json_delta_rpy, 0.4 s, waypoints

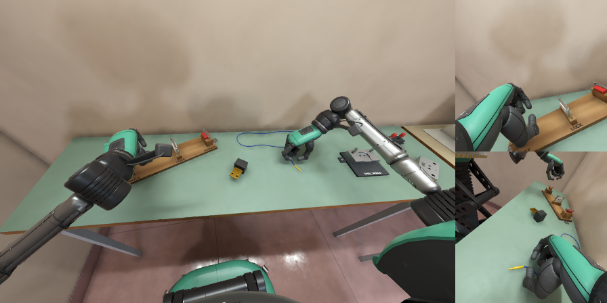R 437 -340 17, -25 4 -97, 16 99 0, 7, tips 17 31 106, 18 63 107, 7 44 74, -10 40 66, -22 39 59. L 484 148 118, 47 -9 -88, -85 -31 -42, 4, tips 18 -33 106, 18 -61 108, 6 -44 74, -10 -40 66, -21 -39 60. Base. Head -11 40. Camera 152 -17 460, 64 -15 -76, -19 -98 3

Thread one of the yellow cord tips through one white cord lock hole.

{"right": {"position": {"x": -12.7, "y": -2.6, "z": -22.8}, "rotation": {"roll": 0.1, "pitch": -1.3, "yaw": -0.9}, "thumb": {"thumb_x": 0.1, "thumb_y": 0.0, "thumb_z": 0.1}, "index": {"index_x": 0.0, "index_y": 0.1, "index_z": 0.0}, "middle": {"middle_x": 0.0, "middle_y": 0.0, "middle_z": 0.1}, "ring": {"ring_x": -0.1, "ring_y": 0.0, "ring_z": -0.8}, "little": {"little_x": 0.3, "little_y": 0.0, "little_z": 0.1}}, "left": {"position": {"x": -0.2, "y": -0.1, "z": 0.0}, "thumb": {"thumb_x": -0.1, "thumb_y": 0.5, "thumb_z": -0.3}, "index": {"index_x": -0.6, "index_y": -0.4, "index_z": -0.1}, "middle": {"middle_x": -0.1, "middle_y": 0.0, "middle_z": 0.1}, "ring": {"ring_x": 0.0, "ring_y": 0.0, "ring_z": 0.1}, "little": {"little_x": 0.4, "little_y": 0.3, "little_z": 0.6}}, "base": {"forward": 0.0, "left": 0.1, "turn_left": 0.0}, "head": {"pan": 0.1, "tilt": 0.0}}
